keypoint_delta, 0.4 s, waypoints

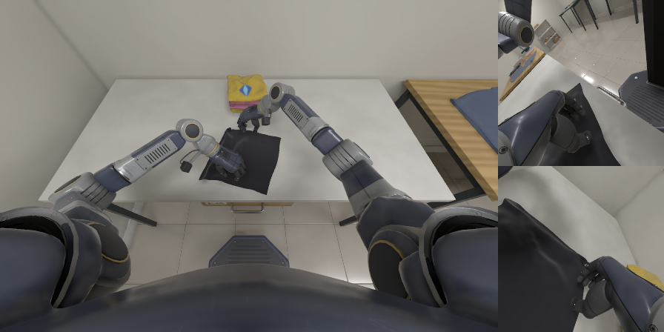R -1 578 515, -1 100 1, -96 -1 29, 29, tips 15 25 124, 21 69 125, 4 69 125, -12 70 121, -27 73 109. L -71 579 287, 1 100 -1, -96 1 29, 30, tips 15 -25 124, 21 -70 126, 5 -70 125, -12 -71 121, -27 -72 110. Base. Head 0 60. Camera 1414, 0 87 50, 100 0 0

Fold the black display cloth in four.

R503518502502500499493499502t500499500i500501500m500501500r500500500l500500500 L503517501499500501507499497t500501500i500500500m500500500r500500500l500500500 E500499
